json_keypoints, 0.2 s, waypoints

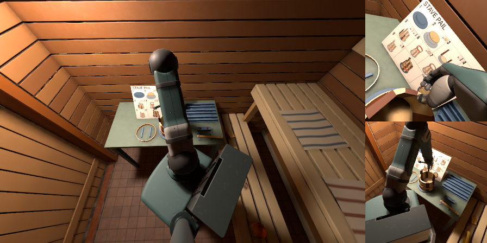R 449 -319 965, -13 8 -99, 77 -62 -16, 20, tips 15 30 124, 24 64 126, 7 64 125. Base. Head -55 56. Camera -20 115 1746, 32 -46 -83, -82 -57 0
{"arm": {"points": [464.5, -328.6, 1083.5, 433.4, -306.1, 968.1, 463.9, -330.9, 961.9], "thumb": [15.3, 29.6, 124.3], "index": [23.8, 64.3, 125.7], "middle": [6.8, 64.3, 125.1]}, "base": [0.0, 0.0, 0.000], "head": [-0.965, 0.981]}

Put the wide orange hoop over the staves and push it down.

{"arm": {"points": [467.8, -333.7, 1087.8, 424.9, -301.1, 977.3, 465.7, -334.2, 964.9], "thumb": [15.3, 17.6, 124.3], "index": [23.7, 76.4, 125.7], "middle": [6.8, 76.3, 125.1]}, "base": [-0.1, 0.0, 0.000]}
